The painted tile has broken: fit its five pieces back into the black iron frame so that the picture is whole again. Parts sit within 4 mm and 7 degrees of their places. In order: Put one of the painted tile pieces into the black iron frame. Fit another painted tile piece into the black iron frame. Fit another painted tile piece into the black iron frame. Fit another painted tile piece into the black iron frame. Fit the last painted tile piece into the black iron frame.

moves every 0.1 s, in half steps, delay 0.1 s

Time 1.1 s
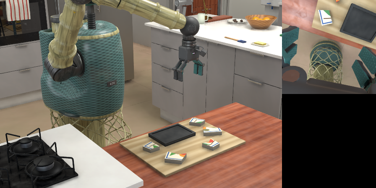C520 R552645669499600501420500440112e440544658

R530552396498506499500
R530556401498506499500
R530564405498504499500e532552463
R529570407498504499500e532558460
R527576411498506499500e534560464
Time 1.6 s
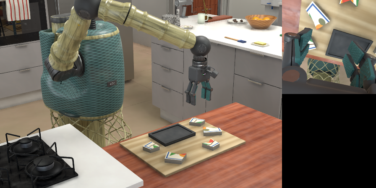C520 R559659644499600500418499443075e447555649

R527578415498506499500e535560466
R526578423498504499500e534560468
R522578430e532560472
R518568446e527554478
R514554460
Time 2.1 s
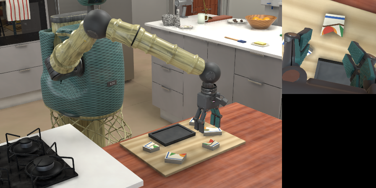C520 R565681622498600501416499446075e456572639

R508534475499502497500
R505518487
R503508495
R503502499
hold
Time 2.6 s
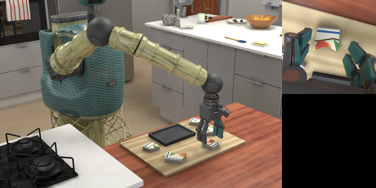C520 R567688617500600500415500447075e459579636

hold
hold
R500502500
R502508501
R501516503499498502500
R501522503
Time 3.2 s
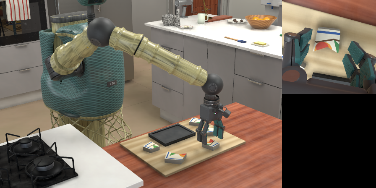C520 R567689617500600500415500447075e459579636

R502522501
R500516500
R500510500
hold
hold
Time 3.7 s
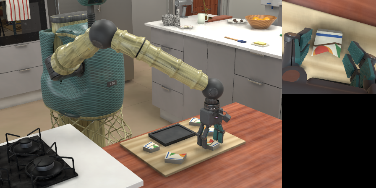C520 R567694617499600500416499446075e461581636

R499500502500500500475
hold
hold
hold
R500498500
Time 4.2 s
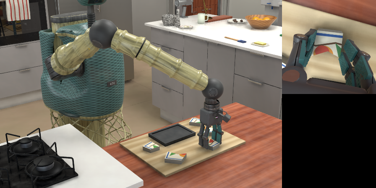C520 R567694617499600500416499446058e461581636

R500492500
R500482500
R500468500500500500490
R499460502e486484502
R486464511500502500500e478478500
R468476519500504500500
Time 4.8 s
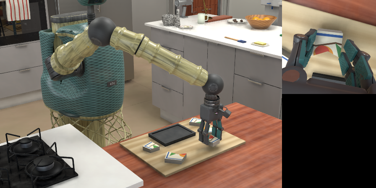C520 R567688617499600500416499446058e460579637

R448484532500506500500
R432488542500506500500
R417492548502508501500e440448503
R412496549502510501500e436450503
R416500549502508501500e443454507
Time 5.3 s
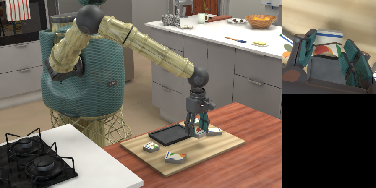C520 R551684626500600499413499451057e447566638

R425502547501506503500e452460511
R438504538501506503500e463470510
R455508527502506501500e474480507
R472508515e487490503
R484508510e496496500
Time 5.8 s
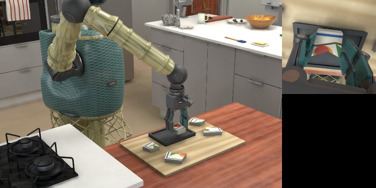C520 R532685638500600500410500457057e435556641

R495508504
R499508502
hold
R500500500
hold
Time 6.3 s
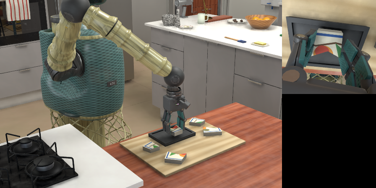C520 R531687639499600501410500457057e435556641

hold
R502508501497500501500
R501514503
R501516503
R500512500e503508495
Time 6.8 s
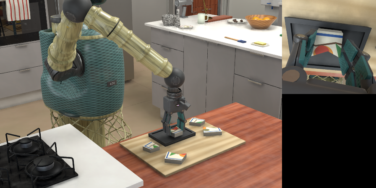C520 R531689639499600499410499457057e437556642

R499510497500502500500e501508494
R501508498
hold
hold
hold
R500502500500500500510
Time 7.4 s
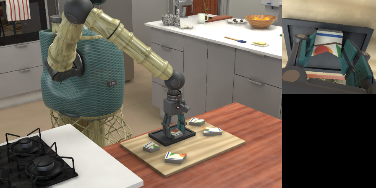C520 R531691639499600500409499458057e438557641

R500502500500500500507
hold
hold
R500490500
R500476500
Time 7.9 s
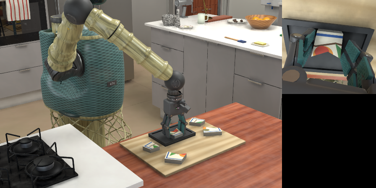C520 R531691639499600500409499458065e438558641

R507468508498506499500
R520474523498516499500
R535482541500528500514e535486533
R551490558500540500500e554486548
R560496571500550500500e574484567
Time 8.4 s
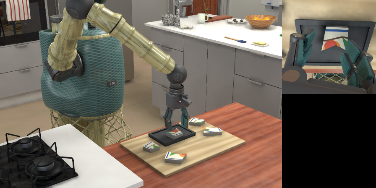C520 R535685643499600499405499469066e440553646

R568500582500556500500e583484578
R570506583500556500500e584490581
R567512577500554500500e576498579
R557514565501548498500
R542514550501536498500
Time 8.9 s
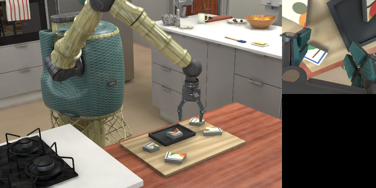C520 R553686664498600499402498520079e462550667

R528512532501524498500
R515512519501514498500
R507510508500506500500
R503504504500502500500
hold
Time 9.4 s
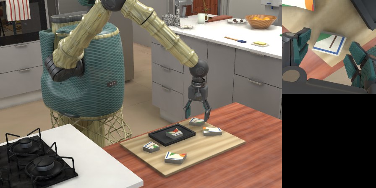C520 R561689672498600499409499540079e471552677

hold
hold
R501506498
R501512498
R500514500
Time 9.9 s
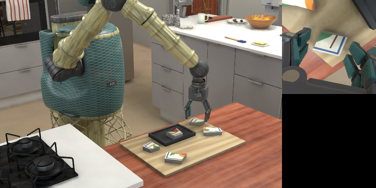C520 R561690672499600500409499541079e472552677

R500514500
R498512499
R498508499501500498475
hold
hold
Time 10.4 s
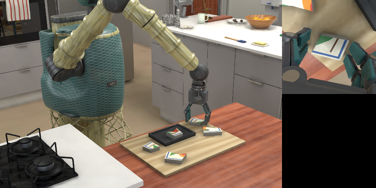C520 R561693672499600500409500541067e473553676

hold
R502498501
R502492501e497498496
R499482502e493494496
R500468500e486486502
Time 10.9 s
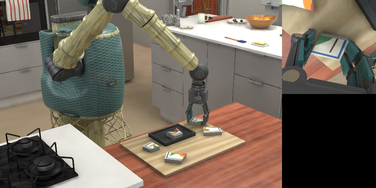C520 R561692672500600500409500541062e472553676

R498460499500498500500e481484502
R492466494499484502500e476488486
R484480483500468500500
R472488470500450500500
R463490463500434500500
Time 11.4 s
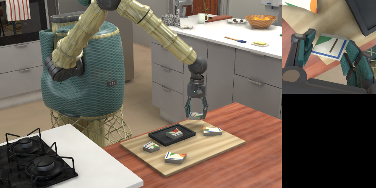C520 R557684668499600500402500518062e464550669

R458490459500422500500e441516418
R457490453502414501500e434526408
R453494451501412503500e433530412
R453494451499412502500e432530418
R452494453500412500500e431532424
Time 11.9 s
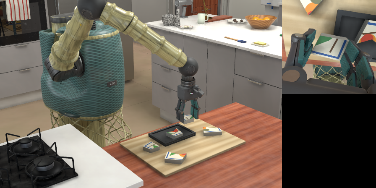C520 R546683657499600500414499449062e450555651

R453494451500412500500e431534429
R453498451500412500500e431540433
R455498452500412500500e432540439
R455498452499412502500e432542443
R455498452499412502500e434542449
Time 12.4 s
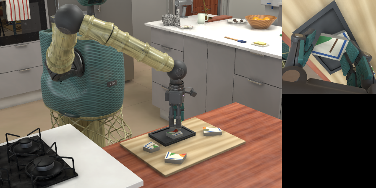C520 R533682644500600500482500402062e430565631

R456502455499418502500e438540455
R460502459500426500500e445536463
R469502468500440500500e455528473
R478504477500454500500e470522480
R487506486499472502500e483514489
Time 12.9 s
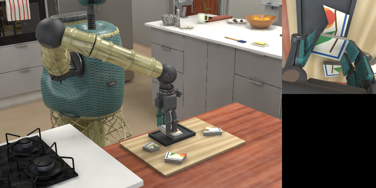C520 R522682633500600500549500413062e414576620

R493506492499486502500
R497506496500494500500
R500506500
hold
hold
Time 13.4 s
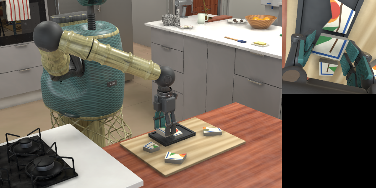C520 R521684631499600500558500418062e411578618

hold
hold
R501506503
R502512505502500501500
R501514503
R502512501
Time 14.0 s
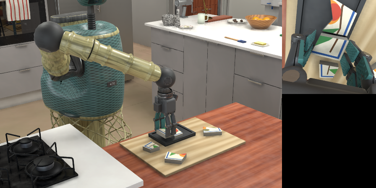C520 R521686632499600501557501418062e412579618

R501512503
R503512504
R503512504
R501510503
R500508500
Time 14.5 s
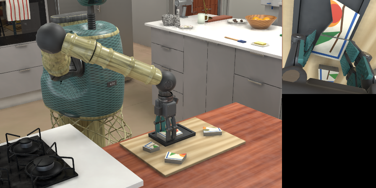C520 R521690632499600501557501418062e414580617

R501506498
R501504498
hold
hold
R500502500500500500510
R500502500500500500507
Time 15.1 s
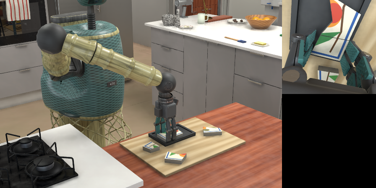C520 R521691632499600501557501418062e415581617

hold
hold
R499490502
R499476502e491496500
R510470503500494500500
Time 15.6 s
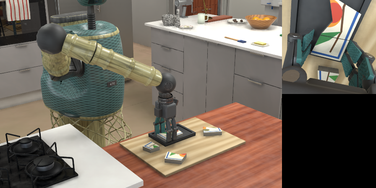C520 R521691632499600501557501418069e414580617

R528476507500486500500
R549486514499478502500
R571490520500468500500e562512507
R587494524500460500528e575524507
R595500526500454500500e586528512
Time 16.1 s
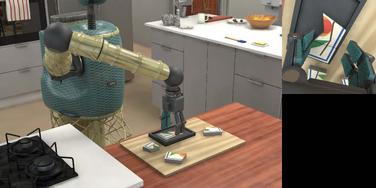C520 R531685635499600500570501429069e422581619

R600506528500452500500e590532517
R603506528499452497500e591534519
R601510527499454497500e587536522
R593512525501456498500e582536524
R579514522501462498500e570534522
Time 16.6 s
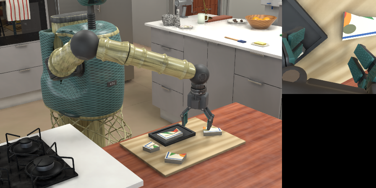C520 R559686642498600500594502467097e447590623

R561514517499472497500e552530517
R541514512498480499500e538524513
R523512507498488499500
R511508501
R502504501
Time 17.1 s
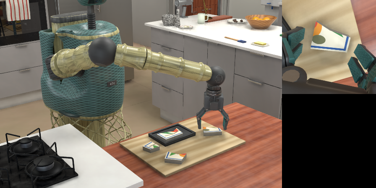C520 R574690646498600500600502491097e461597628

R500500500501500498500
hold
hold
R500506500
R501512498
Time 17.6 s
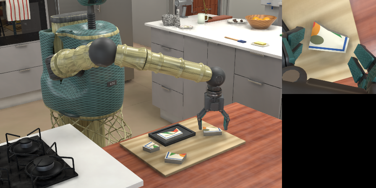C520 R574691646499600500600501491097e461597628

R500516500
R500516500
R500510500
R500506500498500499475
hold
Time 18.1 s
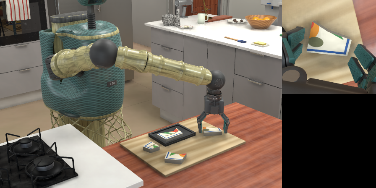C520 R574694645499600500600501491097e462599627

R501500503500500500500
hold
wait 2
R500498500
R500492500
R500482500
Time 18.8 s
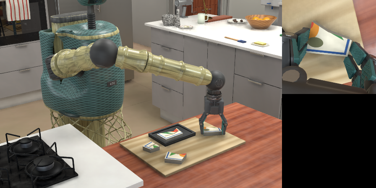C520 R574695646499600500600501491080e462599628

R500468500
R497460501500502500500e491486500
R488466501500516500500
R475480501500532500500
R460486500500550500500
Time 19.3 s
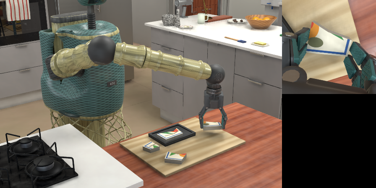C520 R573687646499600500599501486080e459595628

R448488501500566500500e460462495
R439490500500578500500e455458495
R433492500502586501500e453450501
R433492500502590501500e453446505
R433492500499590502500e454446510
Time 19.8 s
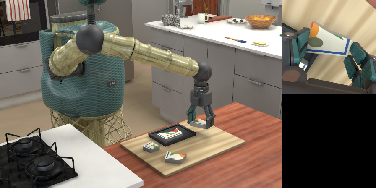C520 R558685646500600500570500429080e448583627

R432494501499588502500e455446513
R432494501502588501500e456446516
R433494500502590501500e458444521
R433496500499590502500e461444527
R432498501499588502500e464444531
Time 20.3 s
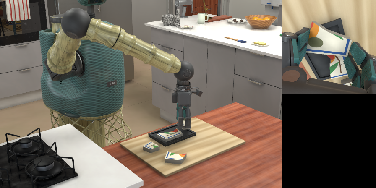C520 R540683646500600500492500400080e435568631

R432500501500588500500e465444534
R437500500500584500500e471446535
R442502500500576500500e477452536
R455502500499560502500e486464531
R466504501499544502500e492474525
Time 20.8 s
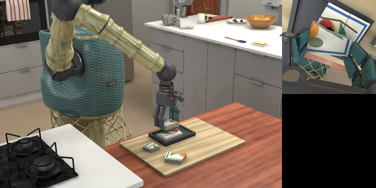C520 R522684646500600500422500437080e426553641

R479504501502528501500e496484516
R489504499500514500500e500492509
R496506500500506500500
R499508502
hold
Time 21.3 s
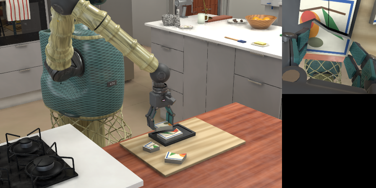C520 R516685646499600500409499458080e425549644

hold
hold
R500502500
R500506500500498500500
R502508501
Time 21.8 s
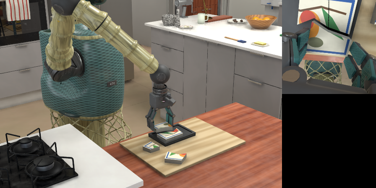C520 R516686646499600500409499458080e426549644

R502510501
R501512498
R502512496
R501510498
R500510500
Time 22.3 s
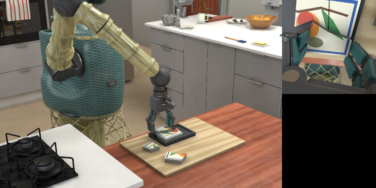C520 R517690645499600500409499458080e428551644

R499510502
R497508501
hold
hold
hold
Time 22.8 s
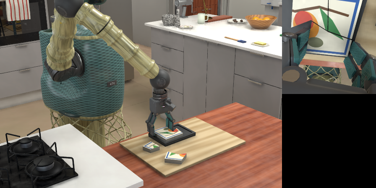C520 R516692645499600500409499458080e429551643

R500500500500500500510
R500500500500500500507
hold
hold
R501498503
R499484502
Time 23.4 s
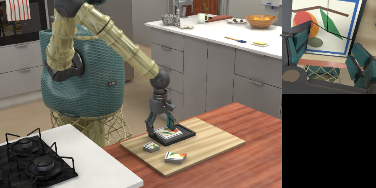C520 R516692645499600500409499458087e429551643

R501470498e479496496
R503470481500492500500e476504486
R506480462500482500500e476516477
R510486440502472501500
R514490424502464501486
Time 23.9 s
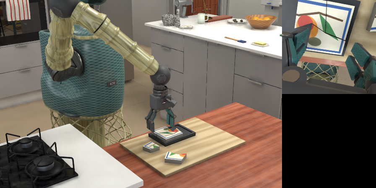C520 R517686641499600500413499452087e424552641

R515494409500458500500
R517498401498454499500e478556446
R519500397498452499500
R516504398500452500500
R515506404500454500500
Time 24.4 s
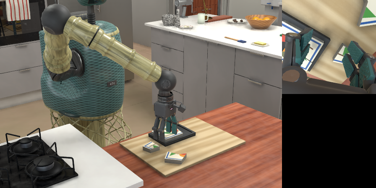C520 R521685613499600501443500418073e418569625

R515508413498458499500e498552465
R512510432498468499500
R509512451498476499500
R506512470498484499500
R504508484498492499500
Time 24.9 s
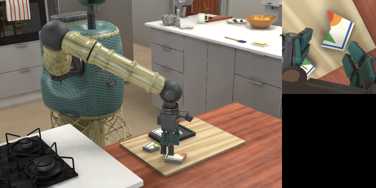C520 R524687595498600501470501405073e418579619

R501504494
hold
hold
hold
hold
R501508503
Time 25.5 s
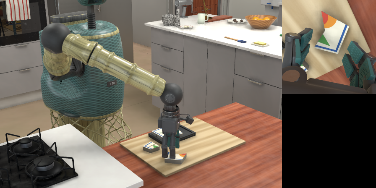C520 R524689592499600500474500404073e419580618

R503514504
R504518502500498500500
R502518501
R499514502
R499506502500500500475
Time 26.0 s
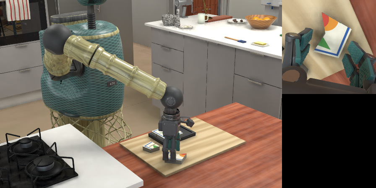C520 R525693593499600500475500403073e420582617

R500502500
R500500500
hold
R500498500
R500492500
R500482500500500500490
